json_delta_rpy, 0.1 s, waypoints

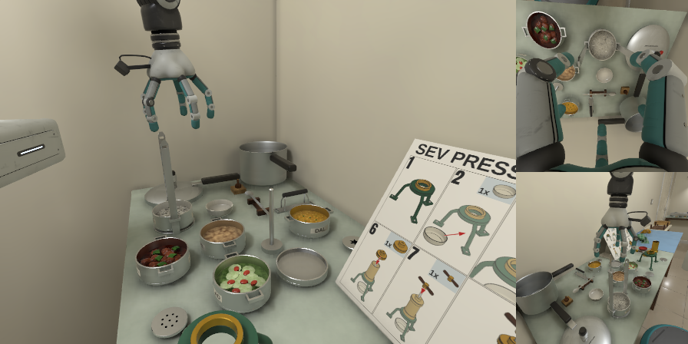R 344 369 290, 3 11 -99, 54 84 10, 134, tips 0 -75 147, 71 -23 147, 44 61 147, -44 61 147, -71 -23 147. Base. Camera 505 -295 373, 3 94 -33, 100 -4 -2

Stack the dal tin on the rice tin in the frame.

{"arm": {"position": {"x": 51.7, "y": -10.3, "z": -10.4}, "rotation": {"roll": 11.4, "pitch": -15.6, "yaw": 2.0}, "thumb": {"thumb_x": 0.0, "thumb_y": -0.1, "thumb_z": 0.0}, "index": {"index_x": 0.3, "index_y": 0.0, "index_z": 0.0}, "middle": {"middle_x": -0.3, "middle_y": -0.3, "middle_z": -0.1}, "ring": {"ring_x": -0.4, "ring_y": 0.4, "ring_z": -0.2}, "little": {"little_x": -0.4, "little_y": -0.1, "little_z": -0.1}}, "base": {"forward": -0.4, "left": -0.4, "turn_left": 0.0}}
